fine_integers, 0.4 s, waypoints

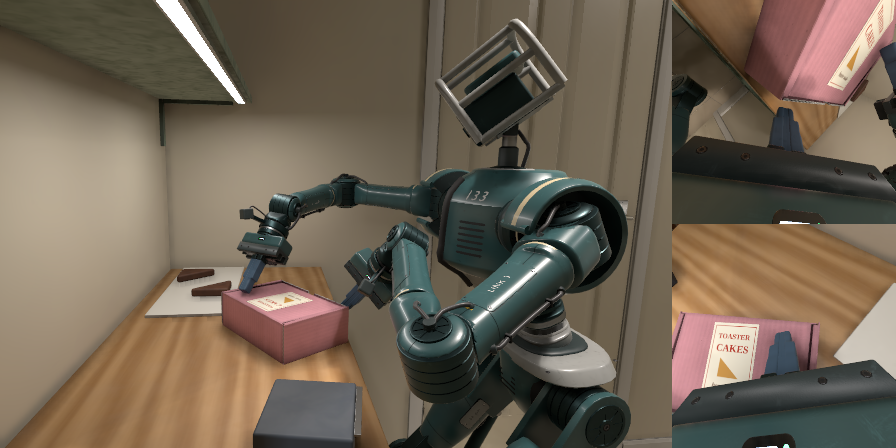R 553 -100 942, 42 50 -76, 77 -64 0, 0. L 341 -42 915, 41 -54 -73, 55 -50 67, 0. Base. Camera 510 817 1224, -16 -97 -16, -99 16 2
55315,-9953,94166,-24437,-11364,-9097,0,34095,-4246,91550,22261,9215,2407,0,0,0,0

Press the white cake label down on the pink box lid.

55236,-9976,93552,-24441,-11358,-9141,47,36463,-1682,89332,22264,9219,2388,18,18,-15,-5
